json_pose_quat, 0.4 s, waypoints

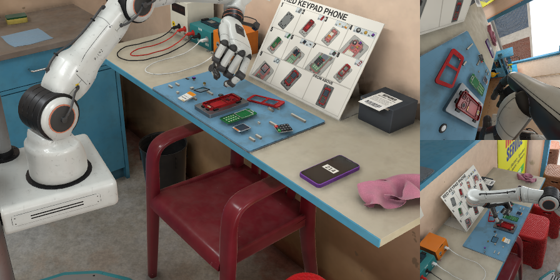R 581 90 88, -57 -2 -82, -2 -100 4, 28, tips 23 32 155, 23 102 157, 9 61 105, -14 57 94, -30 56 85. Base. Camera -131 -1332 791, 37 79 -49, 90 -44 -2
{"arm": {"position": [0.581, 0.090, 0.088], "rotation": [0.014, 0.955, -0.015, -0.297], "gripper": 0.028, "thumb": [0.023, 0.032, 0.155], "index": [0.023, 0.102, 0.157], "middle": [0.009, 0.061, 0.105], "ring": [-0.014, 0.057, 0.094], "little": [-0.030, 0.056, 0.085]}, "base": [0.000, 0.000, 0.000]}

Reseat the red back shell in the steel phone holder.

{"arm": {"position": [0.583, 0.088, 0.058], "rotation": [0.026, 0.936, 0.070, -0.345], "gripper": 0.029, "little": [-0.030, 0.056, 0.084]}}
